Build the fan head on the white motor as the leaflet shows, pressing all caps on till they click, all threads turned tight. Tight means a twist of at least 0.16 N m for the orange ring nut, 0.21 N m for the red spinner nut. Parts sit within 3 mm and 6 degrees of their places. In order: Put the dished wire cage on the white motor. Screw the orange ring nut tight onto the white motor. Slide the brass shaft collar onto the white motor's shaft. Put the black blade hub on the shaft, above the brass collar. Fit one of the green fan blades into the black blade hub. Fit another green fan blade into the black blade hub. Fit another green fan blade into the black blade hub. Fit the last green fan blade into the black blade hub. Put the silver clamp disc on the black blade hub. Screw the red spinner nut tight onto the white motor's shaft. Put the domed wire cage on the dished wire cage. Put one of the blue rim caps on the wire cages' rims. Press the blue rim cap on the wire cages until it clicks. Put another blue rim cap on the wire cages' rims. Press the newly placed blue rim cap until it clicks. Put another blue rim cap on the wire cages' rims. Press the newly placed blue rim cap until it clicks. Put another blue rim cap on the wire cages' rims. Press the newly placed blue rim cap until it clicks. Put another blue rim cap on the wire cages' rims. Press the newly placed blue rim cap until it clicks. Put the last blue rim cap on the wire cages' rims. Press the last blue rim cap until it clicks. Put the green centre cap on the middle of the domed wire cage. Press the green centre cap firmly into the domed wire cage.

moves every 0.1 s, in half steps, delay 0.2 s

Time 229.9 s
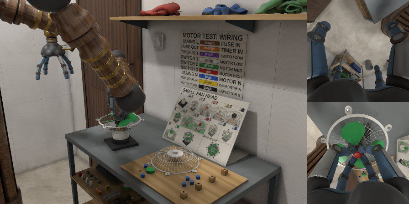C516 R456618594500600500588500452022t500479678i519496678m504520678r479504678e478568494 L357578661500600500577500436195t500610679i610500679m500390679r390500679e424518583

hold
hold
hold
Rt501516491i481506489m493477486r524492485
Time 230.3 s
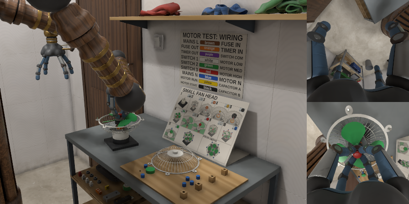C516 R456617595500600500589500455023t500479678i519498678m502521678r478502678e478568494 L357578661500600500577500436195t500610679i610500679m500390679r390500679e424518583

R499496494t500506497i493503497m496491496r509496496
R499490494t500499500i500499500m500501500r500501500
R499482494t500499500i501500500r499500500
R501466496t500499499i501500499m499501499r498500499
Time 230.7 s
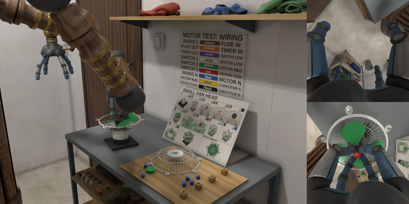C516 R456617594500600500589500455024t500478679i520498678m503521679r477502679e478568494 L357578661500600500577500436195t500610679i610500679m500390679r390500679e424518583

R503452495t500498499i501501499m499501499r498500499
R509452489t500494500i507501500m499507500r494499500
R518460481500502500500t500488501i513502501m499513501r489499501
R531474472t500484501i518502501m499517501r484499501e521498487
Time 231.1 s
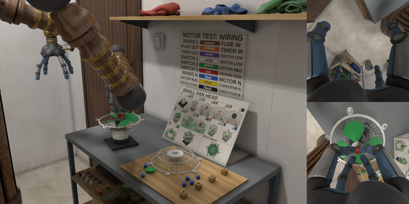C516 R457610594500600500589500454028t500476678i522498678m502523678r475502678e479567495 L357578661500600500577500436195t500610679i610500679m500390679r390500679e424518582

R542486463500502500500t500482501i520501501m499519501r482499501e521502476
R550494454498504499500t500482500i520501500m499519500r481499500e518510466
R552498451t500482500i520500500m499519500r481499500e514514461
R553500449499504502500t500482500i519500500m499519500r481500500e518512459
